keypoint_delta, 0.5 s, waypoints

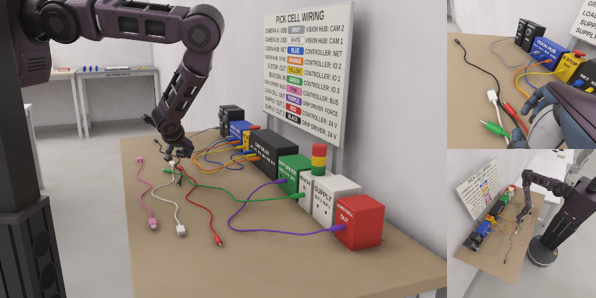R -160 364 1063, -32 91 25, 62 0 78, 12, tips 14 22 91, 15 57 92, 5 36 62, -8 34 55, -18 33 50. Base. Camera 417, -1 30 95, 100 2 0

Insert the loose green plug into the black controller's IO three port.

R462549528512504499507503492t500501500i500499500m500500501r500500500l500500499 B500500500
